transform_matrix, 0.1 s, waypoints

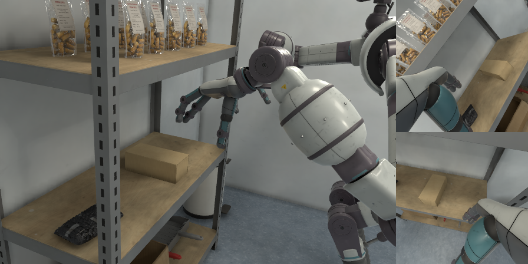R 561 54 263, -35 38 -86, 90 -13 -42, 119, tips 21 -14 152, 30 130 154, 6 130 154. L 573 539 303, 28 19 -94, -91 37 -20, 119, tips 21 14 152, 30 -130 154, 6 -130 154. Camera 274 1335 601, 34 -88 -34, -92 -39 7
right matrix: 0.267 0.900 -0.346 0.561 0.917 -0.127 0.378 0.054 0.296 -0.418 -0.859 0.263; gripper: 0.119; thumb: 0.021 -0.014 0.152; index: 0.030 0.130 0.154; middle: 0.006 0.130 0.154
left matrix: -0.313 -0.907 0.281 0.573 -0.908 0.372 0.191 0.539 -0.278 -0.195 -0.941 0.303; gripper: 0.119; thumb: 0.021 0.014 0.152; index: 0.030 -0.130 0.154; middle: 0.006 -0.130 0.154

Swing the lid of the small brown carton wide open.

right matrix: 0.402 0.802 -0.442 0.547 0.849 -0.145 0.509 0.071 0.344 -0.580 -0.739 0.253; middle: 0.006 0.130 0.155
left matrix: -0.381 -0.844 0.378 0.576 -0.849 0.481 0.219 0.517 -0.367 -0.237 -0.899 0.279; thumb: 0.021 0.013 0.152
